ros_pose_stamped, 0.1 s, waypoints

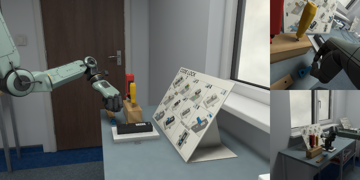R 556 66 61, 8 -1 -100, 32 -95 4, 0, tips 22 45 129, 25 66 131, 8 52 83, -13 49 73. Base. Camera 193 -800 398, 47 85 -24, 87 -49 -1
pose: {position: {x: 0.5562, y: 0.0663, z: 0.0605}, orientation: {x: 0.985, y: 0.165, z: 0.038, w: 0.014}}
gripper: {position: 0.0000}
thumb: {thumb_x: 0.0224, thumb_y: 0.0450, thumb_z: 0.1293}
index: {index_x: 0.0252, index_y: 0.0661, index_z: 0.1313}
middle: {middle_x: 0.0081, middle_y: 0.0521, middle_z: 0.0829}
ring: {ring_x: -0.0134, ring_y: 0.0495, ring_z: 0.0735}
base: {forward: 0.0000, left: 0.0000, turn_left: 0.000}

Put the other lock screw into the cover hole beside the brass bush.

pose: {position: {x: 0.5409, y: 0.0070, z: 0.0714}, orientation: {x: 0.990, y: 0.135, z: 0.034, w: 0.015}}
thumb: {thumb_x: 0.0231, thumb_y: 0.0485, thumb_z: 0.1278}
index: {index_x: 0.0257, index_y: 0.0630, index_z: 0.1298}
middle: {middle_x: 0.0081, middle_y: 0.0521, middle_z: 0.0828}
ring: {ring_x: -0.0134, ring_y: 0.0493, ring_z: 0.0741}
base: {forward: -0.0001, left: 0.0000, turn_left: 0.000}
